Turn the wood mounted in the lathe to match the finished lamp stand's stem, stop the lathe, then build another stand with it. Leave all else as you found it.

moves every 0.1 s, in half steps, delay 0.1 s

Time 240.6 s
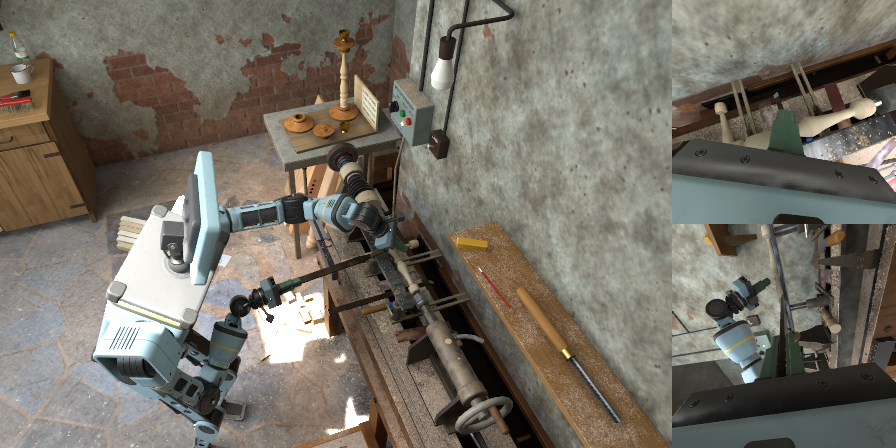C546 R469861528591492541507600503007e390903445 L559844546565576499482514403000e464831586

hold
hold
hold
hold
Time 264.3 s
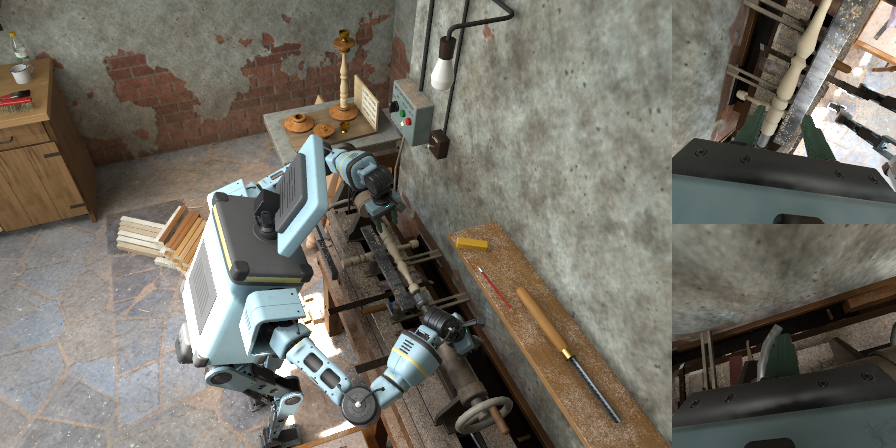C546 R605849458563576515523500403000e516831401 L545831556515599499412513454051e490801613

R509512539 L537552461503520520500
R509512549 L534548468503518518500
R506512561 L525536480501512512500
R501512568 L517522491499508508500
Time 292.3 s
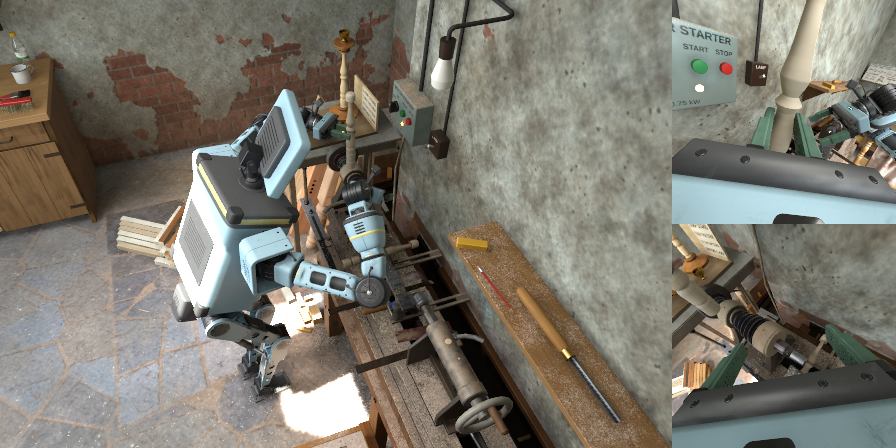C546 R531813597533562571591500458109e526823495 L511786640588500453453500412027e419830713

B504540517
B504540517
B503540516
B503539516
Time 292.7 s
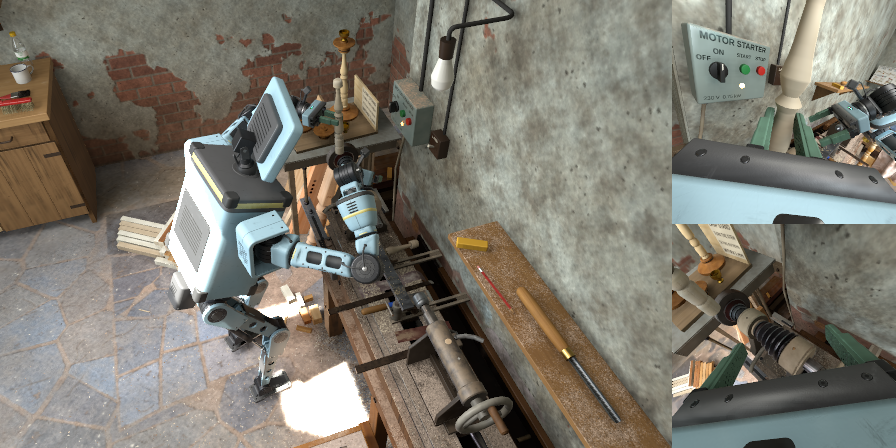C546 R524813617530562572592500462109e523823518 L502786659590500457457500410027e405830729

B504539516
B504538516
B504537515
B503536515
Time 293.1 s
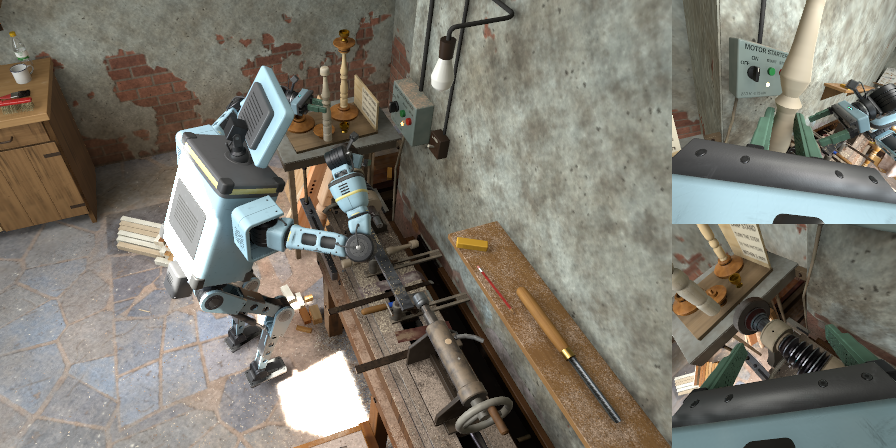C546 R515813638527562574594500466109e519823539 L490786680592500462462500408027e391830744

B503535515
B503534514
B503533513
B503531513
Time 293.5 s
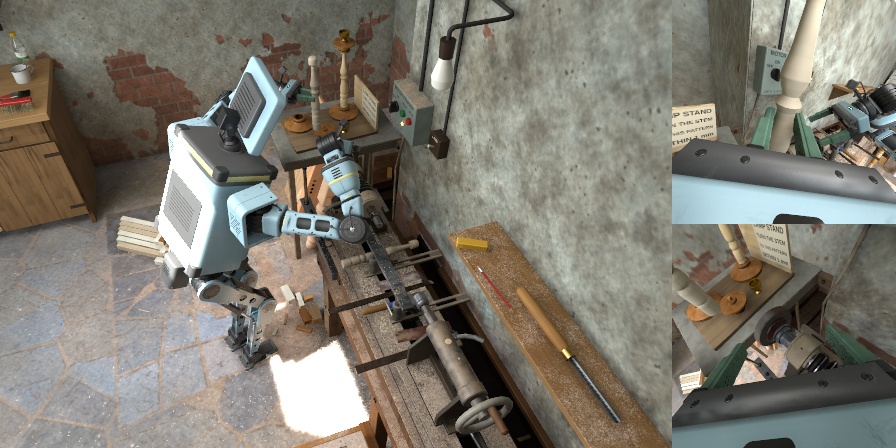C546 R505813657523562575595500470109e514823558 L479786697594500466466500406027e377830757

B503529513
B503528512
B502526510
B502524509
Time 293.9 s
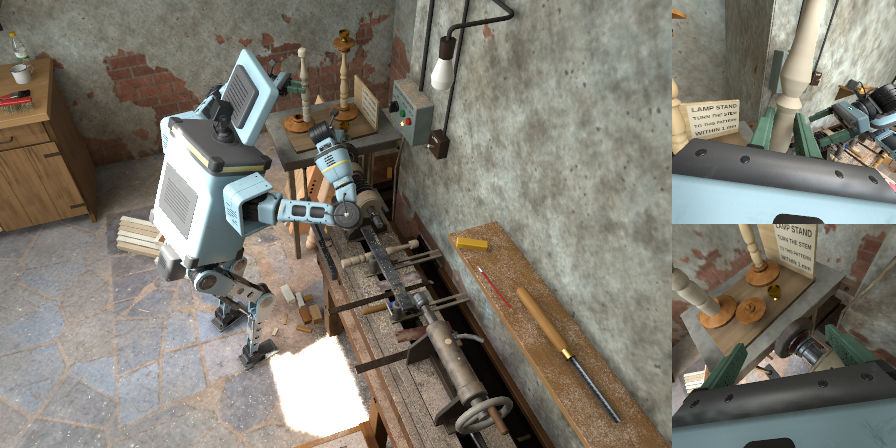C546 R497813672520562576597500474109e509823573 L469786712595500469469500405027e365830768

B502522509
B502519508
B502517507
B502515506
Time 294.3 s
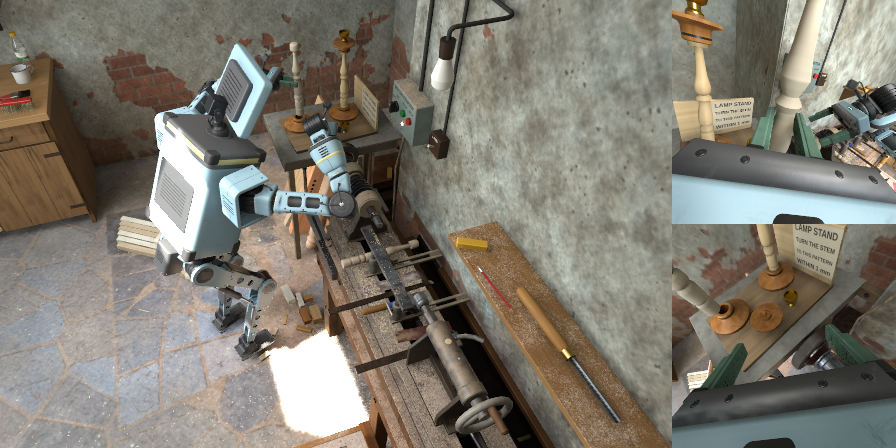C546 R490813683519562576597500476109e506823584 L462786722596500472472500404027e357830775

B501512505
B501510504
B501507503
B501505502
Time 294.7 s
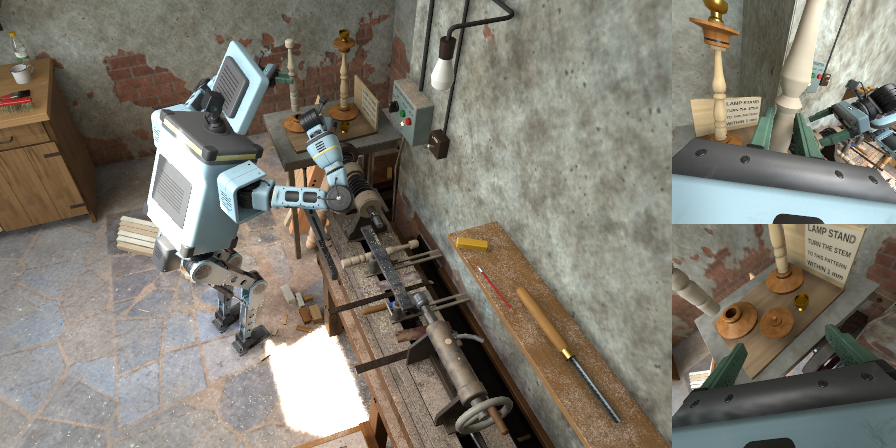C546 R486813689517562576598500478109e504823589 L457786727596500473473500404027e353830778

hold
hold
hold
E501496
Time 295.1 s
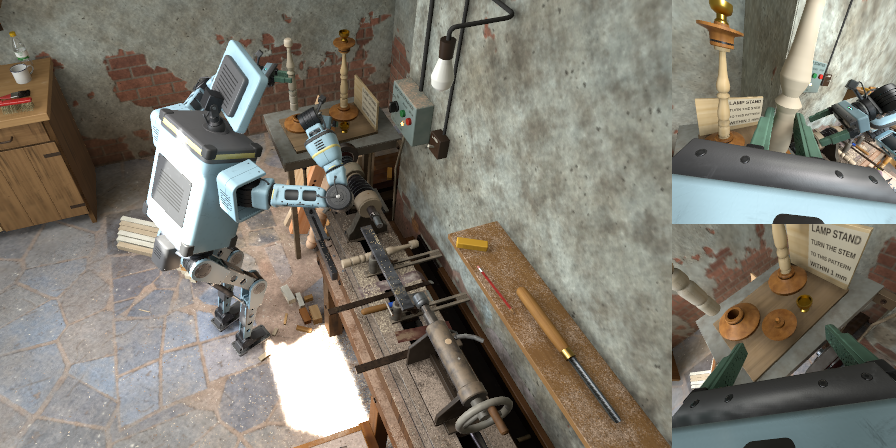C546 R486813690517562577598500478109e503823590 L457786728596500473473500404027e352830779

E508478
E518452
E526433
E526434
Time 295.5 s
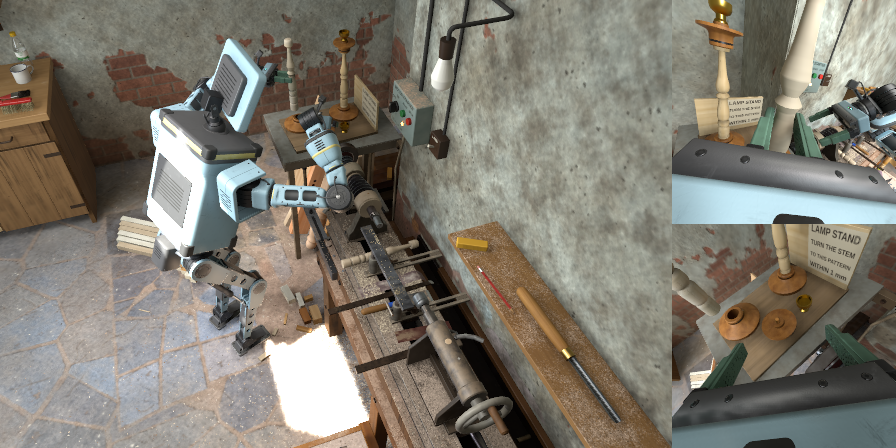C546 R486813690517562577598500478109e503823590 L457786728596500473473500404027e352830779

E518456
hold
hold
hold
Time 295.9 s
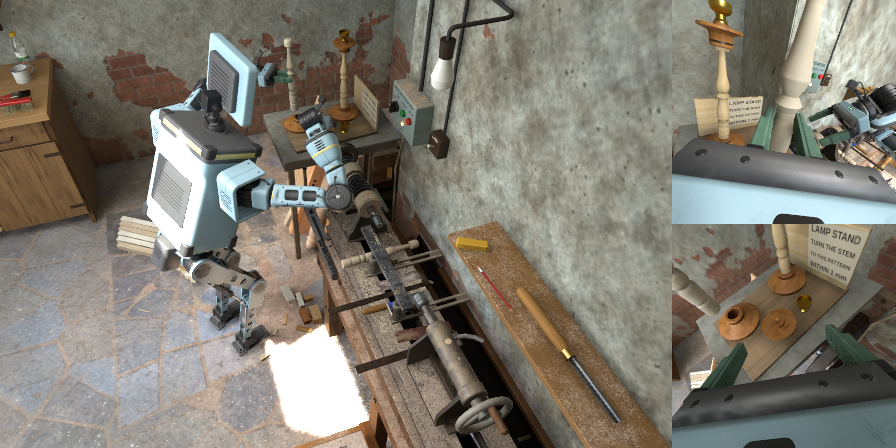C546 R486813690517562577598500478109e503823590 L457786728596500473473500404027e352830779

hold
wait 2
L503506507
L509512516
L517522525500502500500
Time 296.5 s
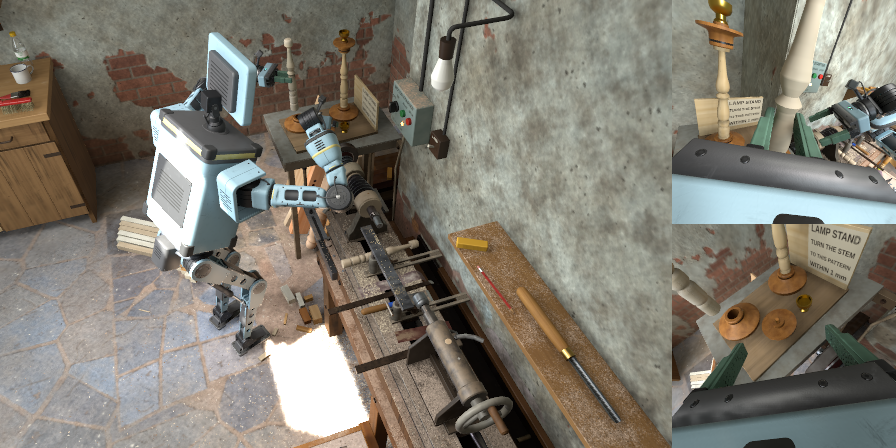C546 R486813690517562577598500478109e503823590 L458787729596500473473500404027e352831779

L519528532
L517532528500502500500
L512528518
L504520508
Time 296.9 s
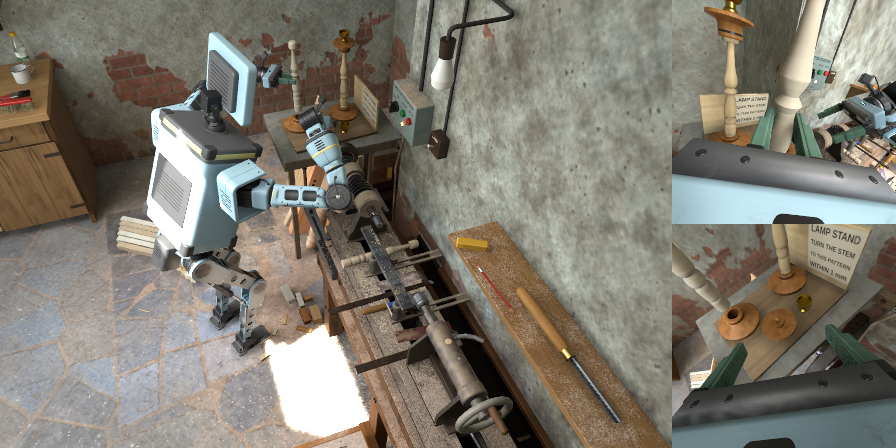C546 R486813690517562577598500478109e503823590 L461793735596500472472500404027e350834779

L501512503
hold
hold
L500500500
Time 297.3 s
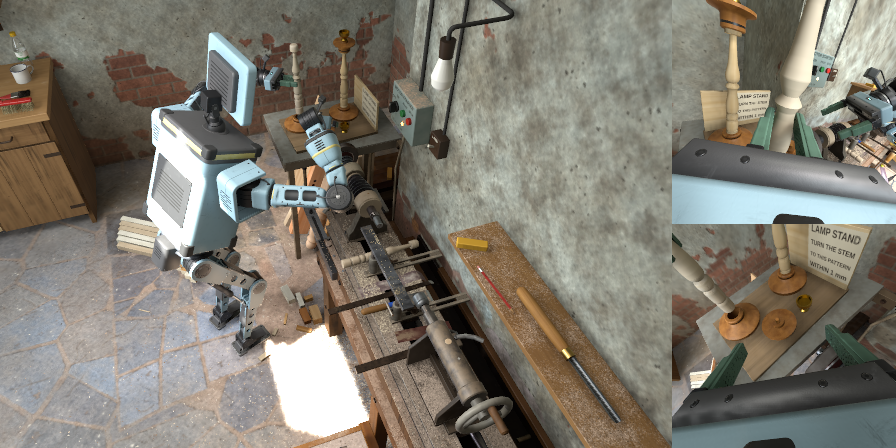C546 R486813690517562577598500478109e503823590 L462796735596500472472500404027e349835779

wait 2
L501500498
L499500497
L498502496
L498502496
L499504494
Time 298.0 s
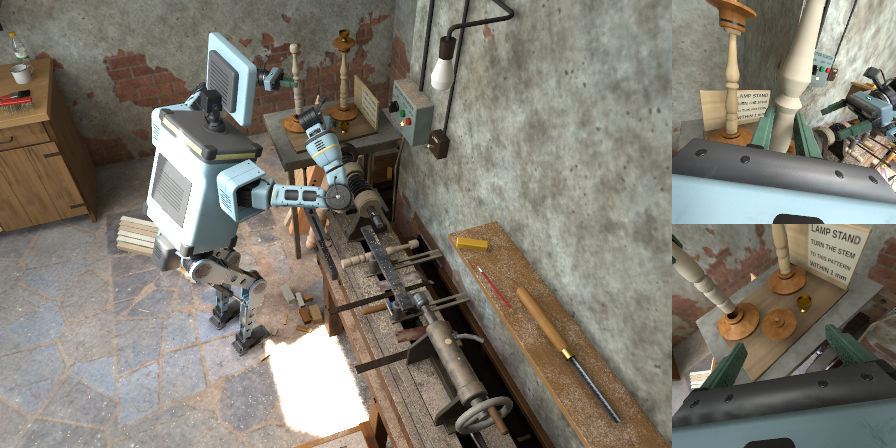C546 R486813690517562577598500478109e503823590 L462796735596500472472500404027e349836779

L497504493503500499500
L497504493
L498502496
L499502497
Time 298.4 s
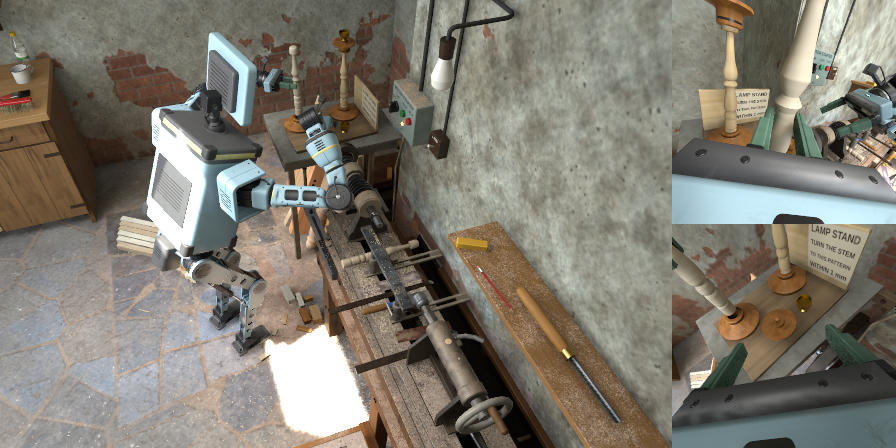C546 R486813690517562577598500478109e503823590 L461797734596500472472501404027e349836778

L499500497
hold
hold
hold
